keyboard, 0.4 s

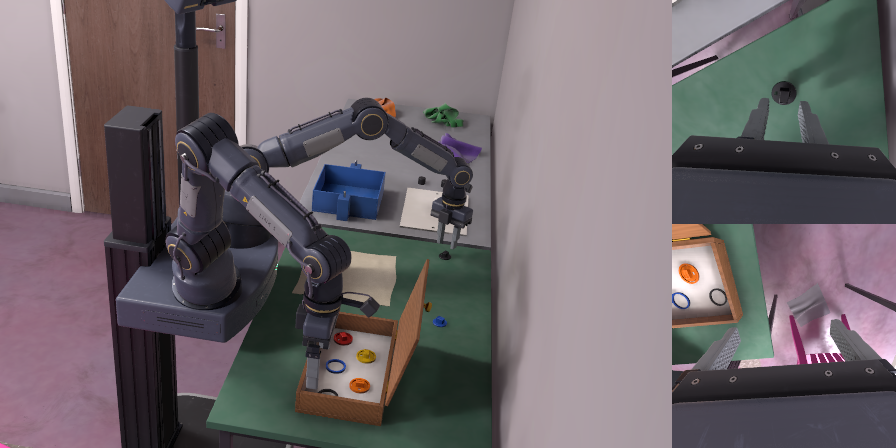R 29 935 1174, 0 100 0, -17 0 -99, 110. L 398 1136 2005, -1 100 0, 78 0 -63, 35. Base. Camera 1968, 3 48 88, 100 -7 0

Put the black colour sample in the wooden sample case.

L> f28
